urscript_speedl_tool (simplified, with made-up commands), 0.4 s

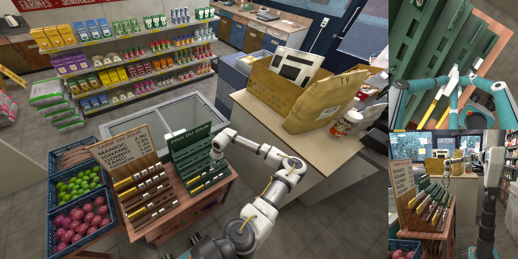R 130 1004 536, -4 100 5, 51 6 -86, 10, tips 0 -13 200, 8 6 200, -8 6 200. Base. Camera 1184, 0 76 65, 100 0 0

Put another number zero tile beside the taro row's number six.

speedl(in_tool([0.059, 0.001, 0.112, -0.02, 0.00, 0.00]), a=5)
rq_move(255)
set_thumb([0.000, 0.000, 0.000])
set_index([0.000, 0.000, 0.000])
set_middle([0.000, 0.000, 0.000])
set_base([0.000, 0.000, 0.000])
